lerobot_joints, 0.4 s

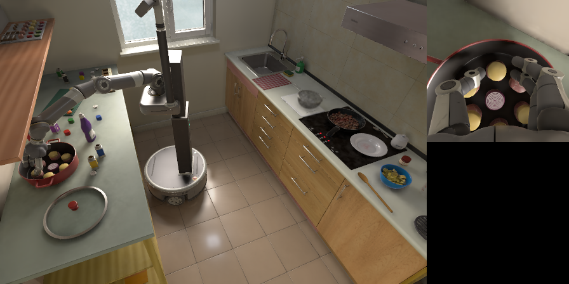R joints -43 68 23 36 -53 64 93, 662 646 73, 39 23 -89, 64 -76 8, 53, tips 0 -39 176, 30 37 178, 0 37 178, -30 121 160. Torso joints 801. Base. Camera -294 1589 1122, -3 -73 -68, -100 4 0
{"j1.pos": -42.8, "j2.pos": 68.4, "j3.pos": 22.9, "j4.pos": 35.7, "j5.pos": -52.9, "j6.pos": 64.0, "j7.pos": 93.3, "grip.pos": 35, "thumb_x.pos": 0.0, "thumb_y.pos": -39.1, "thumb_z.pos": 175.8, "index_x.pos": 30.3, "index_y.pos": 36.8, "index_z.pos": 178.0, "middle_x.pos": 0.0, "middle_y.pos": 37.4, "middle_z.pos": 178.2, "ring_x.pos": -30.3, "ring_y.pos": 121.5, "ring_z.pos": 159.7, "t1.pos": 801.2, "forward.pos": 0.0, "left.pos": 0.0, "turn_left.pos": 0.0}

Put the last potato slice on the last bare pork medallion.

{"j1.pos": -38.7, "j2.pos": 54.8, "j3.pos": 20.5, "j4.pos": 60.3, "j5.pos": -58.5, "j6.pos": 50.8, "j7.pos": 109.0, "grip.pos": 35, "thumb_x.pos": 0.0, "thumb_y.pos": -39.7, "thumb_z.pos": 175.9, "index_x.pos": 30.3, "index_y.pos": 36.3, "index_z.pos": 178.2, "middle_x.pos": 0.0, "middle_y.pos": 37.2, "middle_z.pos": 178.2, "ring_x.pos": -30.3, "ring_y.pos": 123.9, "ring_z.pos": 157.5, "t1.pos": 800.9, "forward.pos": 0.1, "left.pos": 0.0, "turn_left.pos": 0.0}
